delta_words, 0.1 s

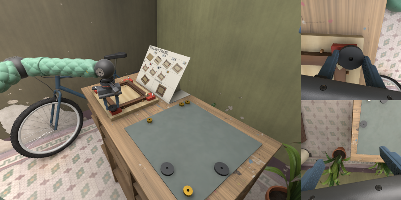R 319 36 247, 0 100 0, -77 0 64, 110. L -215 443 632, 0 100 0, -91 0 -41, 46. Base. Camera 519, -1 54 84, 100 3 0

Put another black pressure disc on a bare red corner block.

R right 0 L down 5 close 10 B500500500
